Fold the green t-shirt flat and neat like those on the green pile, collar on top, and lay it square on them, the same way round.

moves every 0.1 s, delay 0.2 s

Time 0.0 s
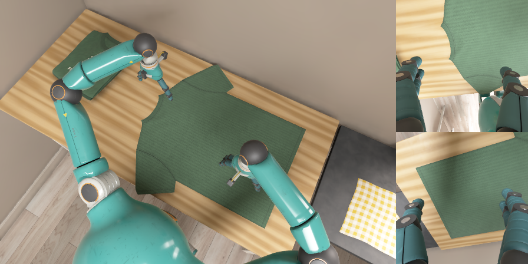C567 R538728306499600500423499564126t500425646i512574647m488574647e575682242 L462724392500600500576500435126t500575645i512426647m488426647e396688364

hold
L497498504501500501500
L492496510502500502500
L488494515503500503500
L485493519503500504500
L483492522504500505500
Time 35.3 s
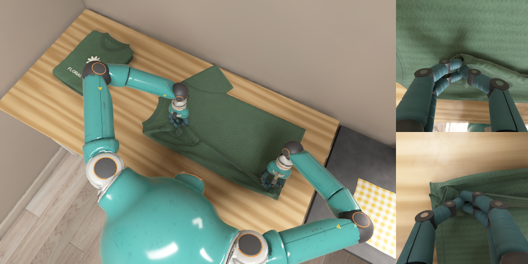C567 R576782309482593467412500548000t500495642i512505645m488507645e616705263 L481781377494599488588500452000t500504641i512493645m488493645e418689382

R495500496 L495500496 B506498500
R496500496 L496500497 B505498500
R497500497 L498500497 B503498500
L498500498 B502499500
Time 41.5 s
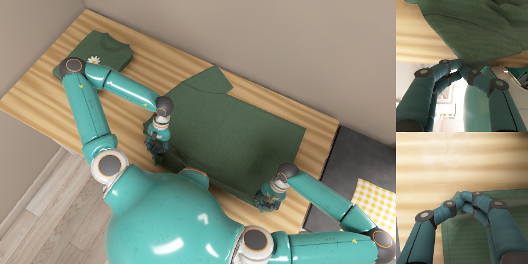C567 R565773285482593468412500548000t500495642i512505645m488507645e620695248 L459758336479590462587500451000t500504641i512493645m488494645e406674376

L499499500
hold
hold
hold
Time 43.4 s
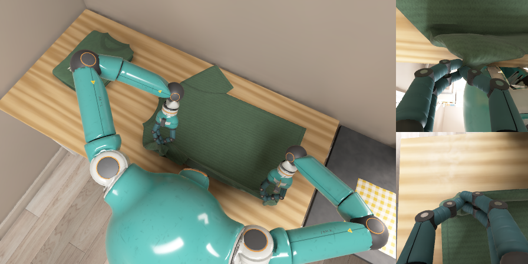C567 R571770295473583450413500548000t500495642i512505645m488507645e619700260 L466758350473582450587500452000t500504641i512493645m488494644e417674380

R504505507497500501500 L507511513
R504506506497500501500i500484492 L507512513500500500500
R504508506497500502500m500482491 L506514512
R504507507497500502500 L506513512
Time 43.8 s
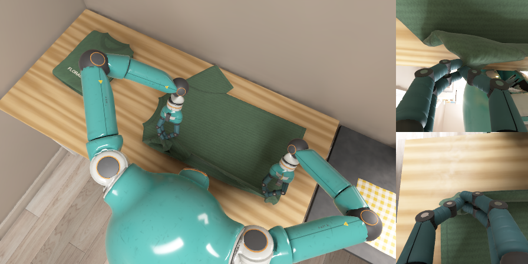C567 R573772298470579446413500549000t500495642i512505645m488507645e618702265 L469763355472581449587500452000t500504641i512493645m488494644e422676381

R504506506497500501500 L506513512500500500500
R503506506497500501500 L506513512499500501500
R504507507497500502500 L506513512
R504507507496500502500e497505511 L506513512
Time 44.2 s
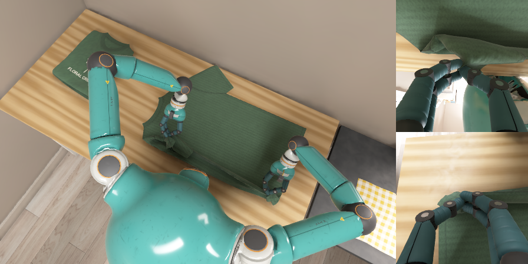C567 R575775301468576443413500549000t500495642i512505645m488507645e617706269 L472768361471580448587500452000t500504641i512493645m488494644e426681383

R504506506496500502500e497504511 L506513513500500500500
R503506506497500501500 L506513512499500500500
R504506507497500501500 L507512512
R504507506497500502500 L507512512
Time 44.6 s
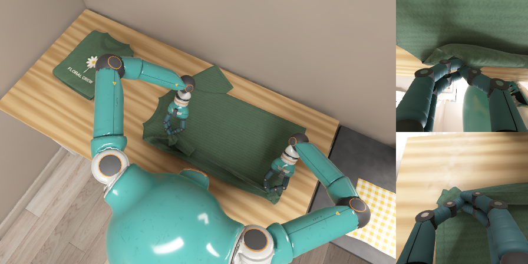C567 R576778304466571439413500549000t500495642i512505645m488507645e616708273 L475774366471580447588500452000t500504641i512493645m488494644e431685385

R504507506497500502500 L506513512500500501500
R503506505497500501500 L506512512e514509501
R502504504498500501500 L504508507e510506501
L501503502500500500500e503501500
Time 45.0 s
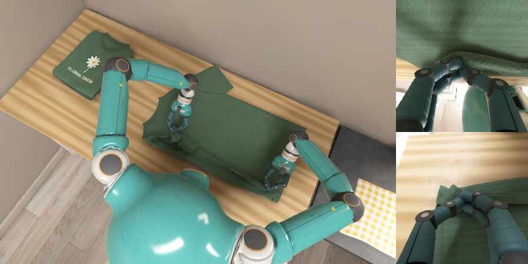C567 R578780306464567435413500549000t500495642i512505645m488507645e614711277 L478780371470579447588500452000t500504641i512493645m488494644e436690385

hold
hold
hold
hold
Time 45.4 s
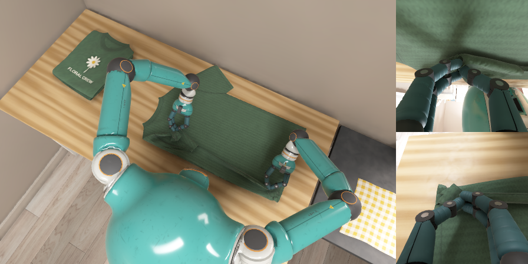C567 R578781307464567435413500549000t500495642i512505645m488507645e613712278 L478780371470579447588500452000t500504641i512493645m488494644e437690385

R501500501 L501500503
R502500502 L503500506
R503500503 L504500506
R503500503 L503501506
R502500502 L503501506
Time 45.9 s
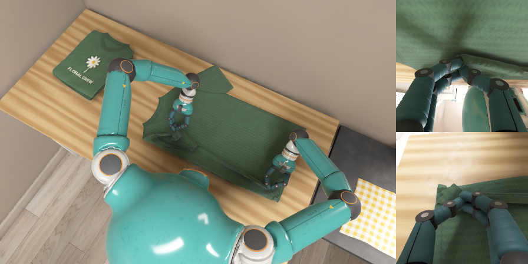C567 R579781307464567435413500549000t500495642i512505645m488507645e613712278 L479780373470579447588500452000t500504641i512493645m488494644e438691386

R502500502 L503501506
L502500504
R501500501
hold
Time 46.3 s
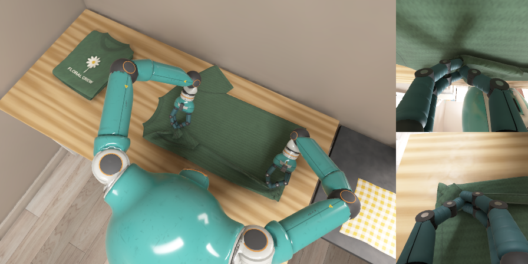C567 R580781308464567435413500549000t500495642i512505645m488507645e613712279 L480781375470579446588500452000t500504641i512493645m488494644e439692386

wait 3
Rt500516491i500486493m500485492 Lt500488494i500511495m500510495
Rt500505498i500495498m500494497 Lt500492497i500508497m500507497
R501500500t500493502i500505501m500504500 Lt500494498i500506498m500505498
Rt500490503i500508502m500506501 L501500501t500501501i500501500m500500499
Rt500489503i500508501m500506501 Lt500508503i500496501m500495501
Rt500494502i500505501 Lt500510503i500495501m500494501
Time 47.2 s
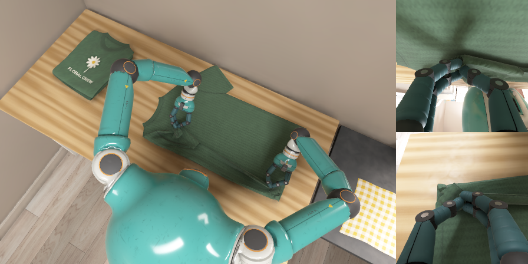C567 R580781309464567435413500549000t500493643i512507645m488509645e613712279 L480781376470579447588500452000t500504642i512492645m488493645e439692386

Rt500499501m500501501 Lt500510503i500495501m500494502
Rt500498500i500502500m500503500 Lt500505501m500496501
R500500501i500502500m500502500 Lt500504500i500496500m500496500
Lt500502500m500498500
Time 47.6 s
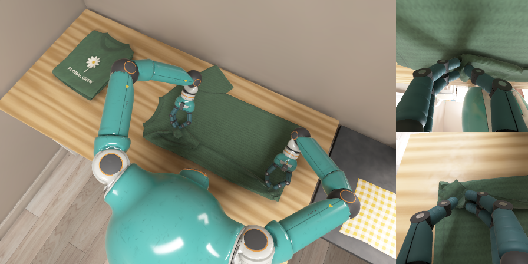C567 R580781309464567435413500549011t500485646i512514647m488513647e613712279 L480781376470579446588500452010t500514645i512488647m488487646e440692386

hold
Rt500498500i500502500m500502500 Lt500502500i500497500m500498500
R501500500t500498500i500503500m500503500 Lt500503500i500497500m500497500
Rt500498500 Lt500502500
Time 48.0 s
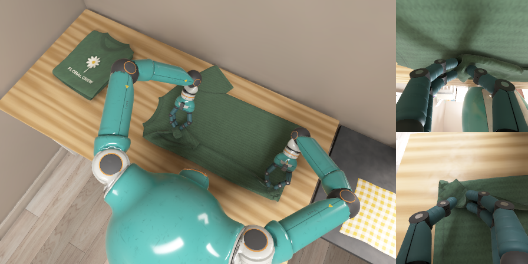C567 R580781309464567435413500549015t500483645i512516647m488515646e613712279 L480781376470579446588500452016t500517645i512484646m488485646e440692386

hold
Rt500498500i500502500m500502500 Lt500502500i500498500m500498500
Rt500497500i500503500m500503500 L500499501t500503500i500497500m500497500
Li500498500
hold
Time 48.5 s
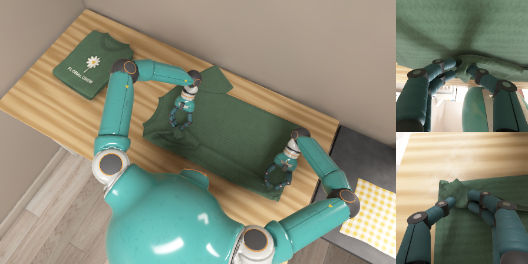C567 R580781309464567435413500549022t500480646i512519647m488519646e613712279 L480781376470579446588500452022t500520645i512481647m488481646e440692386

Rt500498500i500502500m500502500 Lt500502500i500498500m500498500
R501500501t500498500i500503500m500503500 Lt500503500i500497500m500497500
Rt500498500i500502500 Lt500502500
L501500501
Rt500498500i500501500 Lt500502500i500498500m500498500
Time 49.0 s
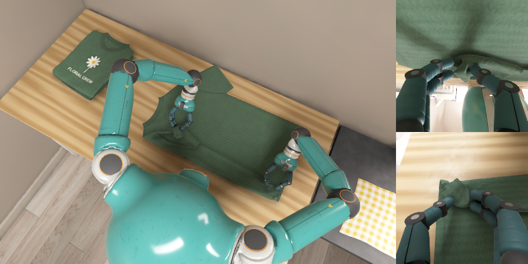C567 R580781309464567435413500549028t500477646i512522647m488522646e613712279 L480780376470579446588500452029t500524645i512478647m488477646e440692386

Rt500497500i500503500m500503500 Lt500503500i500497500m500497500
Lm500498500
Rm500502500
Rt500499500i500502500m500502500 Lt500502500i500498500m500498500
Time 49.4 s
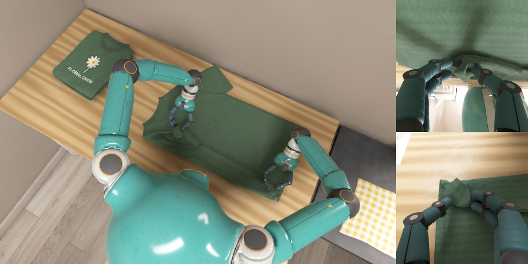C567 R580781309464567435413500549033t500474646i512525647m488525646e613712279 L481780376470579446588500452034t500526645i512475647m488475646e440692386

Rt500497500i500503500m500503500 Lt500503500i500497500m500497500
R501499501 Lt500502500i500498500
hold
hold
R501498502501500499500 L502497503501500499500
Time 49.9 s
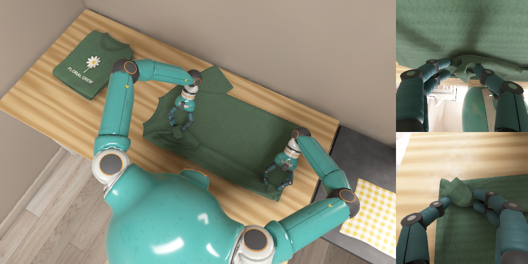C567 R581780309464567435413500549040t500471646i512528647m488528647e613712279 L481780376470579446588500452040t500529645i512472647m488472647e440692386

R504494506503500498500 L504494506503500498500
R506490509505500497500 L505490509505500497500
R506488511506500497500 L506488511506500497500
R507487513507500496500 L507487513507500496500
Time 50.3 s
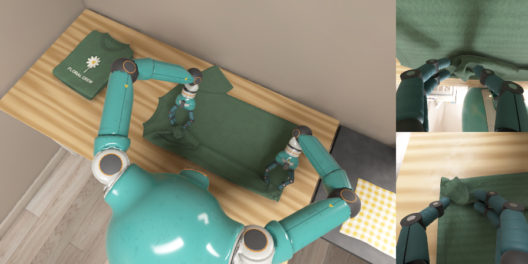C567 R582778312466570438413500549040t500471646i512528647m488528647e613710279 L482778379472582450588500452040t500529645i512472647m488472647e439690385

R508486514508500496500 L508486514508500496500
R509484515509500496500 L509484515508500496500
R510483516509500495500 L510483516509500495500
R510483516509500495500 L510483516509500495500
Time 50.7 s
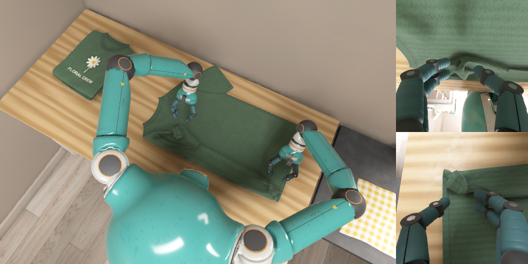C567 R586772318470579447413500549040t500471646i512528647m488528647e614705278 L486772385477588459588500452040t500529645i512472647m488472647e437685385

R509483516509500495500 L509483516509500495500e497484497
R509484516508500495500e501485499 L509484515508500495500e498485497
R509484515508500495500 L509485515508500495500
R508485514508500496500 L508485514508500496500
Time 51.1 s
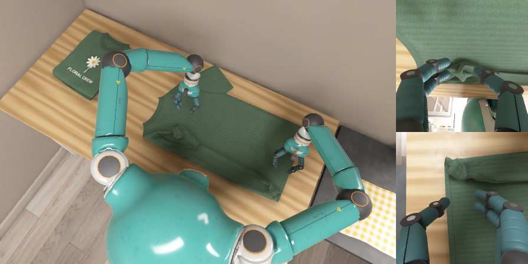C567 R590765325476587457413500549040t500471646i512528647m488528647e615699277 L490765392484594471588500452040t500529645i512472647m488472647e436678383

R507487513507500496500 L507487512508500497500
R506489511506500497500 L506489511506500497500
R506490509505500497500 L505490509505500497500
R504494506503500498500 L503494506504500498500
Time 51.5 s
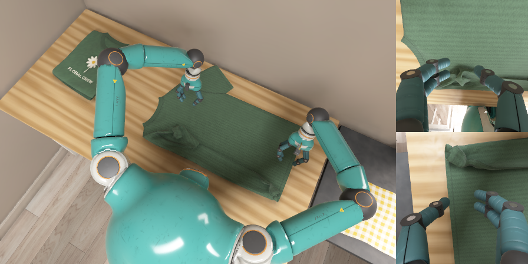C567 R593759331482593467413500549040t500471646i512528647m488528647e615695277 L493759398490598482588500452040t500529645i512472647m488472647e435674382

hold
hold
R497500494501500500500 L497500494
R493500488 L494500486499500500500
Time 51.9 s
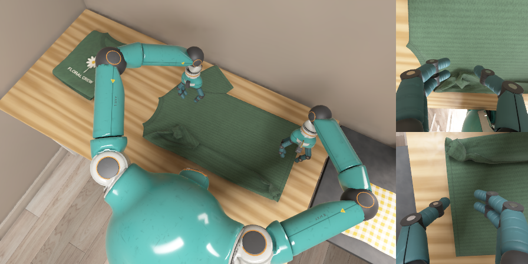C567 R594758332483594470413500549040t500471646i512528647m488528647e615694277 L494758399492599485588500452040t500529645i512472647m488472647e434673382

R491500484501500499500 L492500481
R491501482501500499500 L491500478
R490501480502500499500 L489501476
R488502478 L488502474
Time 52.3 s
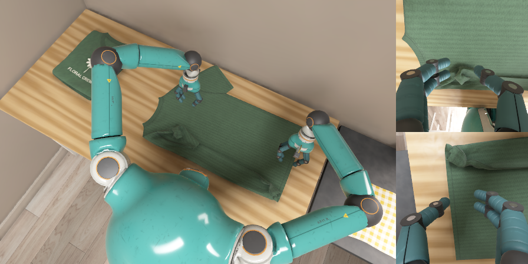C567 R591758326484595471413501549040t500471646i512528647m488528647e617693271 L491758392492598485588500452040t500529645i512472647m488472647e429672381

R487503476502500500500e504494480 L487503472499500501500e488493496
R487504476502500499500e503493480 L487503470e489492496
R487505475502500499500 L486504468
R486507474502500499500 L486506468499500500500
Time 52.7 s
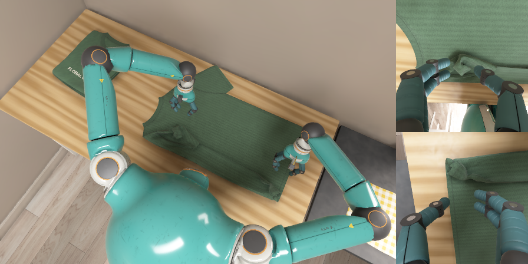C567 R586759316486596474413500549040t500471646i512528647m488528647e619691262 L485759380491598484588500452040t500529645i512472647m488472647e424669379

R486509474 L486509468
R487511475502500499500 L486510469
R487514477 L487513471499500500500
R489516479502500500500 L488516473e499501500
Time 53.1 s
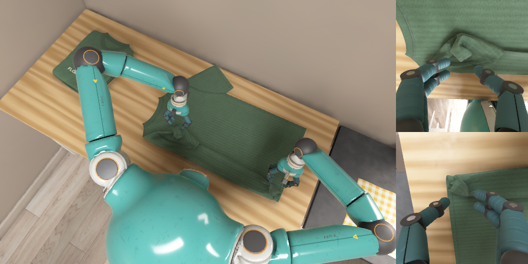C567 R580763305488597477413500549040t500471646i512528647m488528647e620691253 L479762366491598484588500452040t500529645i512472647m488472647e418669378

R491519483502500499500 L490520477499500501500e504505503
R493520487502500499500 L492521482e507507504
R495521491 L494524488e506512506
R497518495502500499500 L497521494e507511505
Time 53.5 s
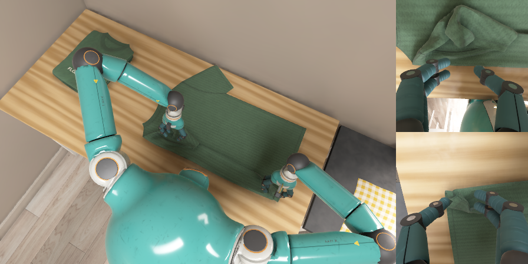C567 R575772297489597480413500549040t500471646i512528647m488528647e620693249 L474771356490598482588501452040t500529645i512472647m488472647e419671379

R498519497 L498522496
R500515500 L501517500499500500500
R503509504 L504511507
R505505508 L506507512
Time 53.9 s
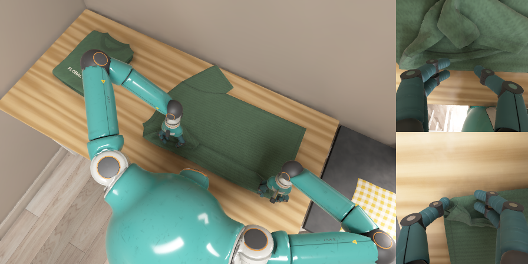C567 R575779296490598481413500549040t500471646i512528647m488528647e620696249 L474779354490598482588500452040t500529645i512472647m488472647e423676382

R505502510 L507504514
R505502510 L508504514
R506502510 L508503515
R506502510 L507502515
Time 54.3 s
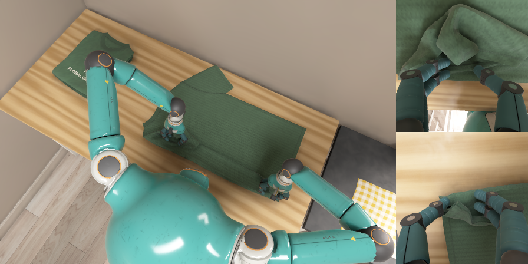C567 R577780300490598481413500549040t500471646i512528647m488528647e620698252 L477782360490598481588500452040t500529645i512472647m488472647e425678383

R505501510 L507500515
R505501510e499499507 L507500514
R506502510 L507500514
R506502510 L507500514
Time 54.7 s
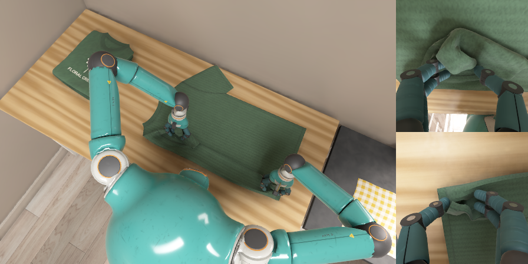C567 R579781304490598481413500549040t500471646i512528647m488528647e620699254 L480782366490598481588500452040t500529645i512472647m488472647e426679383

R505502509 L506501514
R506500510 L507500515
R506501510 L507500515
R505501509 L507500514
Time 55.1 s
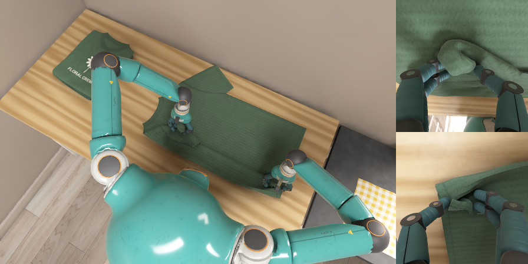C567 R582782309490598481413500549040t500471646i512528647m488528647e620699257 L483782372490598481588500452040t500529645i512472647m488472647e428681384

R503501506 L504501508
hold
L500500500
hold
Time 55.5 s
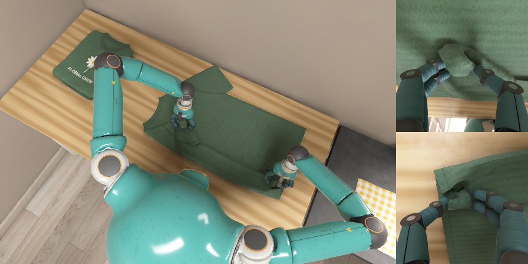C567 R583782311490598481413500549040t500471646i512528647m488528647e620700259 L485782376490598481588500452040t500529645i512472647m488472647e430682384

R500500500 L500499501
R502500503 L502496504501500500500e503495499
R503499506 L505493508502500499500
R504499508 L507493510502500499500
R504500508 L507494511502500499500
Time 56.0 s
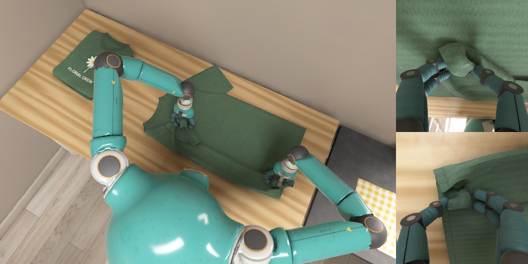C567 R584782312490598481413500549040t500471646i512528647m488528647e619700259 L486781378491598483588500452040t500529645i512472647m488472647e430680383

R505500509501500500500 L508496513503500499500
R505499509501500499500 L509498515503500498500
R505499508501500499500 L509499517503500498500
R505500508501500499500 L509500517
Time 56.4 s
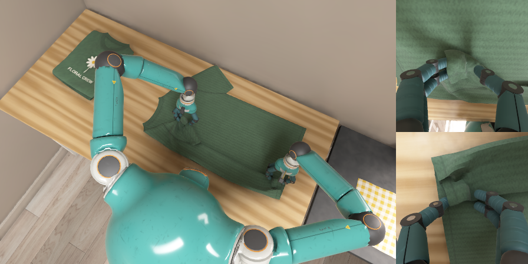C567 R586782316490598482413500549040t500471646i512528647m488528647e619701261 L489779383492599486588500452040t500529645i512472647m488472647e432680384

R505500508 L509501517502500499500
R505500509501500499500 L509502517503500499500
R505499510 L510501518503500498500
R506498510502500500500 L510500519503500498500
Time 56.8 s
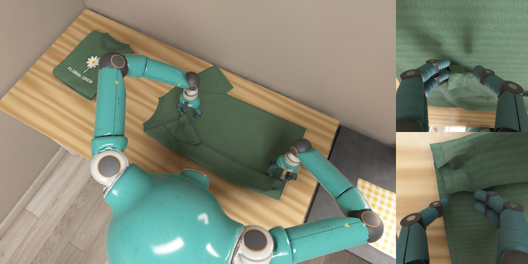C567 R588782320491598483413500549040t500471646i512528647m488528647e619701263 L493779391494599490588500452040t500529645i512472647m488472647e434682384

R507497511502500499500 L509500519504500498500
R507496512502500499500 L508499519505500498500e507499500
R508494514502500499500 L508497519505500497500e505497500
R508491515502500499500e498495508 L508494519505500497500
